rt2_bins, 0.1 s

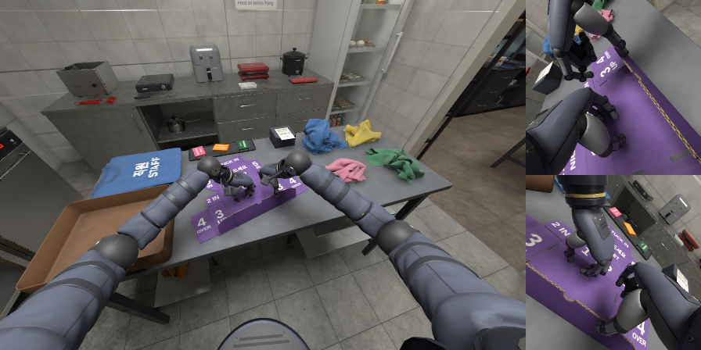R 584 -57 907, 3 1 -100, 84 54 3, 47, tips 15 -1 124, 16 77 108, 6 43 74, -10 40 66, -21 39 59. L 584 42 855, 0 2 -100, -47 88 2, 30, tips 16 -19 123, 20 -59 122, 4 -69 123, -12 -71 122, -28 -73 109. Base. Camera 123 -4 1419, 72 -5 -69, -7 -100 0

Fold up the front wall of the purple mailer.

0 120 116 134 127 130 138 144 128 128 128 129 126 127 128 128 128 128 128 128 128 128 128 128 128 128 128 128 128 255 128 128 128 128 129 128 128 130 128 128 128 128 128 128 128 128 128 128
